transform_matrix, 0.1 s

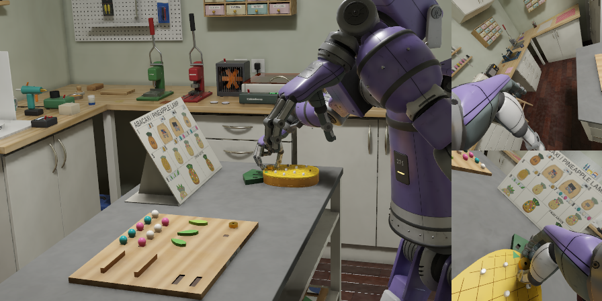R 14 -778 913, 0 0 -100, 91 -41 0, 30, tips 15 25 124, 24 69 125, 6 69 125, -10 40 66. L 427 234 1281, 0 0 -100, -100 0 0, 96, tips 15 12 123, 21 -106 124, 4 -106 125, -13 -107 122. Base. Camera 954 1235 1569, -35 -90 -26, -93 37 -4
right matrix: 0.410 0.912 0.002 0.014 0.912 -0.410 -0.001 -0.778 0.000 0.002 -1.000 0.913; gripper: 0.030; thumb: 0.015 0.025 0.124; index: 0.024 0.069 0.125; middle: 0.006 0.069 0.125; ring: -0.010 0.040 0.066
left matrix: 0.001 -1.000 0.004 0.427 -1.000 -0.001 0.003 0.234 -0.003 -0.004 -1.000 1.281; gripper: 0.096; thumb: 0.015 0.012 0.123; index: 0.021 -0.106 0.124; middle: 0.004 -0.106 0.125; ring: -0.013 -0.107 0.122
base: 0.000 0.000 0.000

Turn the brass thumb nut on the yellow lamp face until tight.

right matrix: 0.426 0.905 -0.007 0.013 0.905 -0.426 -0.003 -0.778 -0.006 -0.005 -1.000 0.914; gripper: 0.026; thumb: 0.015 0.028 0.124; index: 0.023 0.067 0.125; middle: 0.006 0.066 0.125
